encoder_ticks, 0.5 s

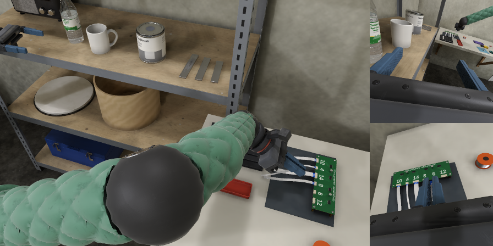R joints 7 129 -38 112 59 -70 -59, 468 -926 103, -5 -84 -53, -100 5 0, 6. L joints 51 41 -34 114 -64 49 -35, 727 66 187, 10 -99 -7, -100 -10 1, 110. Torso joints 468. Camera -126 -773 831, 67 20 -72, 28 -96 -1
2129,3520,1612,3317,2720,1253,1371,6,2631,2514,1666,3341,1316,2611,1651,110,468

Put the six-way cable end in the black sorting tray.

2070,3537,1760,3330,2783,1197,1345,0,2632,2513,1664,3341,1314,2611,1651,110,469
